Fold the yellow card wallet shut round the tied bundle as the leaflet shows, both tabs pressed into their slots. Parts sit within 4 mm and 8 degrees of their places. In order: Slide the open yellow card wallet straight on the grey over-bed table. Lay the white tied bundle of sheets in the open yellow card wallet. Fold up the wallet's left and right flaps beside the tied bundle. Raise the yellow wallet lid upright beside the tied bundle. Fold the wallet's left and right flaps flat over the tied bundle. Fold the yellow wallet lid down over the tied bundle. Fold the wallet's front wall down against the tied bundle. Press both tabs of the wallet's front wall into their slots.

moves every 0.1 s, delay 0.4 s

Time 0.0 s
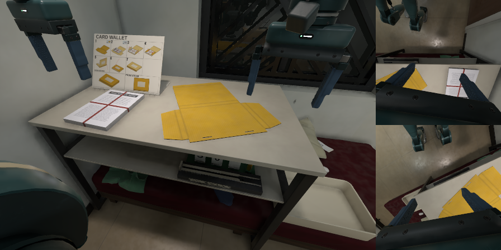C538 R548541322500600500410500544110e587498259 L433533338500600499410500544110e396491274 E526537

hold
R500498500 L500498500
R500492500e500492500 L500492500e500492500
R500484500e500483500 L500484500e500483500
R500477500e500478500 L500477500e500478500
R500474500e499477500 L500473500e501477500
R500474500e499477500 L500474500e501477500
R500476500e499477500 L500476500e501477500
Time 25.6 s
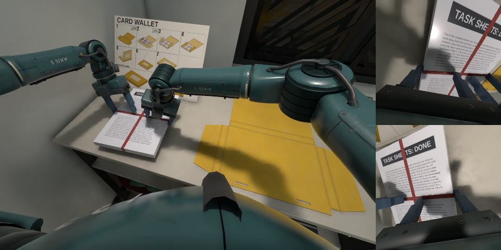C550 R475610348478594525595526484075e552542302 L441609357523595478595474485075e397544303 E509549

R511495497500480505500 L534495481500482495500
R510495496500480504500 L534495481501482496500
R509495495500480504500 L534495481501482496500
R509495494500480504500 L535495482501482496500
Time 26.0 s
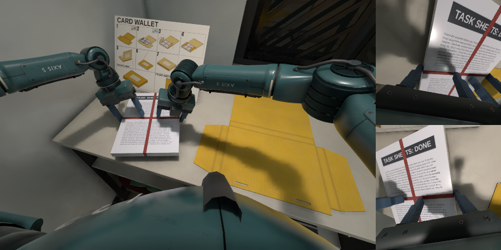C550 R485610349472594518596527509075e563543302 L451609348528595485596473510075e391543298 E509549

R508495494500480504500 L535495483501481496500
R507496493499480504500 L535494484502481496500
R507496492499480504500 L535494485502481496500
R507496492499480504500 L536494486502481496500e509498509
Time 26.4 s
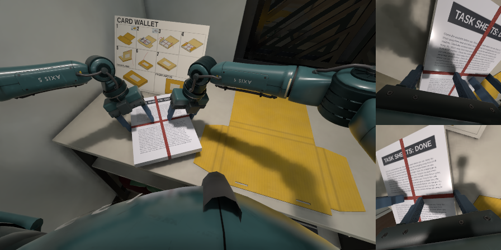C550 R494610349468594510590527534075e572544301 L461609340531595493590473535075e388543295 E509549

R507496491498480503500 L536494487502481496500e513498512
R506497490498480503500 L536494488503481496500e513498513
R506498489498480503500 L535494489503481497500e519502516
R506498488497480503500 L536494490503481497500e522503518
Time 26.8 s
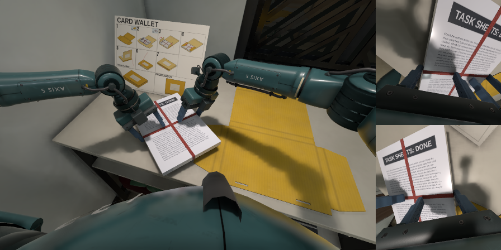C550 R502609349466594501577527557075e577546300 L472609331532595501578473557075e389543296 E509549

R507497488497480503500 L536494492503481497500
R506499487497480503500 L535496492504481497500
R506500487498481502500 L534497494504481497500
R504501486497483502500 L531497496504483497500
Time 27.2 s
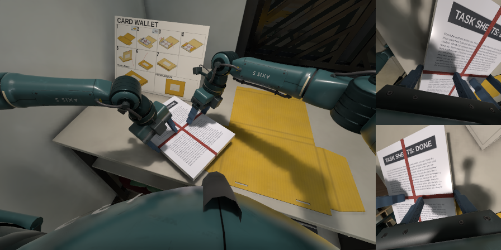C550 R509609348467594492559527576075e579547299 L485609323530595509560474576075e395543302 E509549

R503501487497485502500 L526497499504486497500e525530507
R502501487497487502500 L523497501504488498500e522559496
R503501487497487501500 L523498502504487498500e528580484
R504502486496485501500 L524499502504485498500e537581476
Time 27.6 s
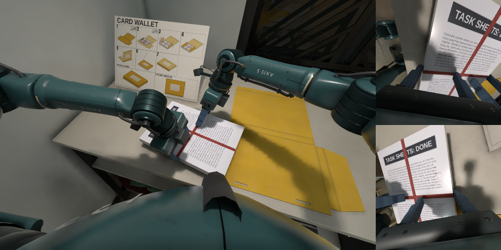C550 R514609346470594484538527588075e579548299 L497610316527595517539473588075e407546310 E509549

R503503486496487501500 L519500503504486498500e534561476
R500503487496491501500 L512500505504490498500e523535483
R498501489 L506499508504494499500e512515492
R497501490 L503498510504496499500
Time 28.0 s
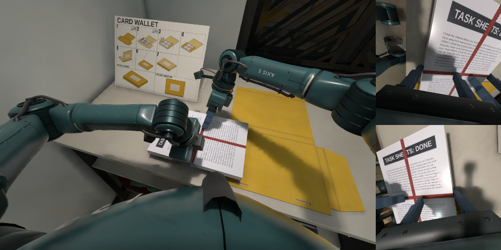C550 R518610345473594479522527594075e580548298 L507610312523595521524473593075e418567309 E509549

R497500490497498502500
hold
R496499490496498501500
hold
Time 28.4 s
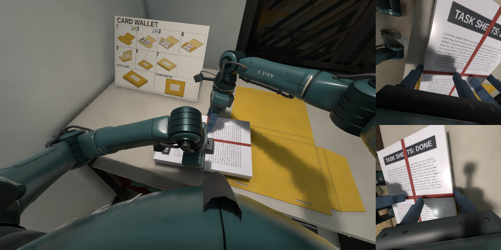C550 R520611344476594476513527595075e579549299 L511612310521595523515473595075e429585301 E509549

hold
hold
hold
B500499499
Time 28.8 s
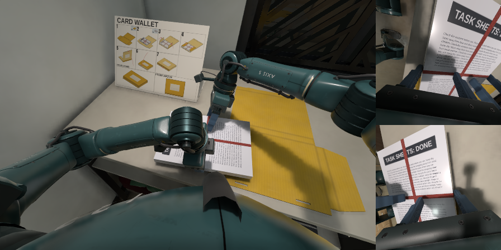C550 R520611344475594477513527595075e580549298 L512612310522595523514473595075e429586301 E509549

B500498499
B499497499
B499497499
B500496498
B500495497
B500494497
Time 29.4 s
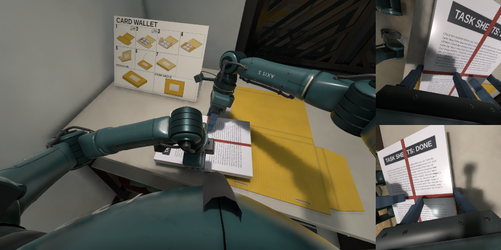C550 R520611344475594477513527595075e579549298 L512612310522595523514473595075e429586301 E509549

B500494497
B500494497
B499493497
B499492496
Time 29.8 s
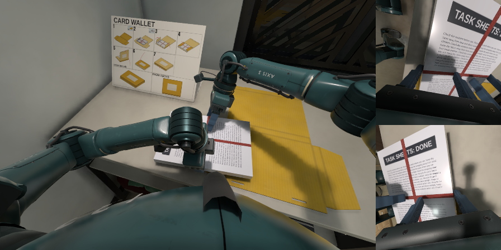C550 R520612344475594477513527595075e579549298 L512612310522595523514473595075e429586301 E509549

B500491496
B500491496
B500490495
B499490495
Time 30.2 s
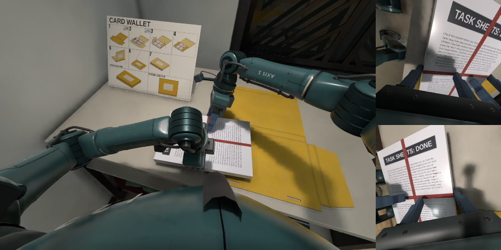C550 R520611344475594477513527595075e579549299 L512612310522595523514473595075e429586301 E509549

B499490495
B499490495
B500489495
B500489495
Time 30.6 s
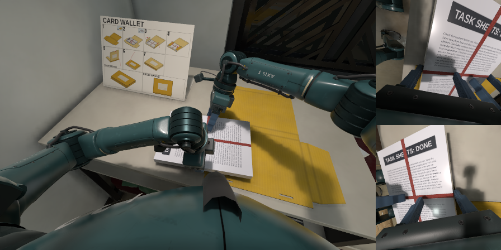C550 R520611344475594477513527595075e579549299 L512612310522595523514473595075e429586301 E509549

B499489495
B499489494
B499489494
B500489494
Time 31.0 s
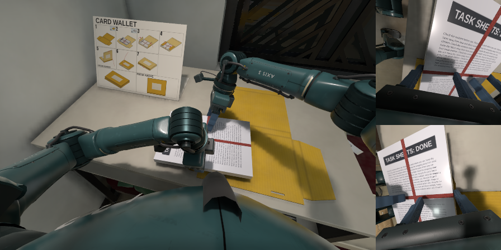C550 R520611344475594477513527595075e579549299 L512612310522595523514473595075e429586301 E509549

B500489495
B500489495
B499489495
B499490495
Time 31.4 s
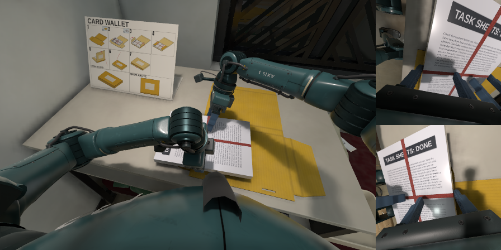C550 R520611344475594477513527595075e579549299 L512612310522595523514473595075e429586301 E509549

B499490495
B500491495
B500491496
B500491496
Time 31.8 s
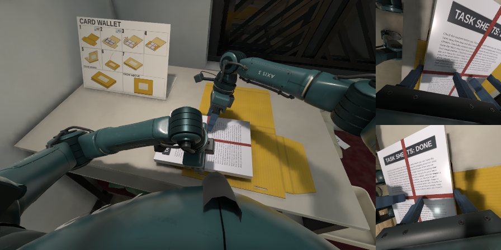C550 R520611344475594477513527595075e579549299 L512612310522595523514473595075e429586301 E509549

B499491496
B499492496
B499493497
B500494497
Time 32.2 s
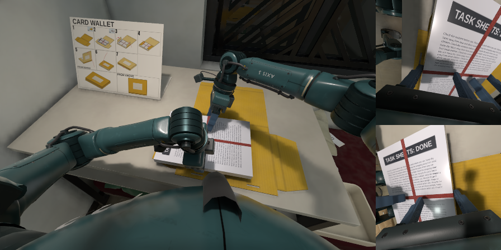C550 R520611344475594477513527595075e579549298 L512612310522595523514473595075e429586301 E509549

B500495497
B500495497
B500496498
B500496499
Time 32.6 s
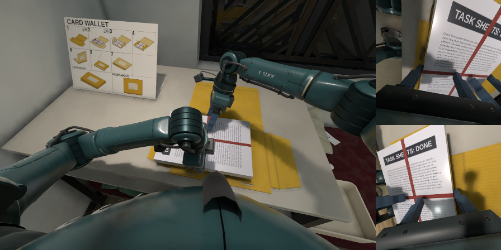C550 R520611344475594477513527595075e579549299 L512612310522595523514473595075e429586301 E509549

B500497499
hold
hold
B500498499
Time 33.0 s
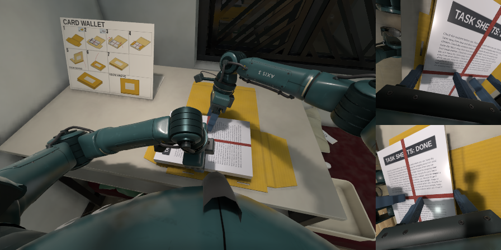C550 R520611344475594477513527595075e579549298 L512612310522595523514473595075e429586301 E509549

B499493496
B499486493
B499481491
B499481491
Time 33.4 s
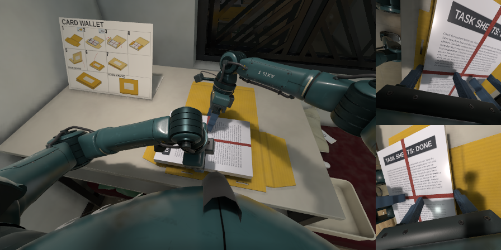C550 R520611344475594477513527595075e580549298 L512612310522595523514473595075e429586301 E509549

B499488494
hold
hold
hold
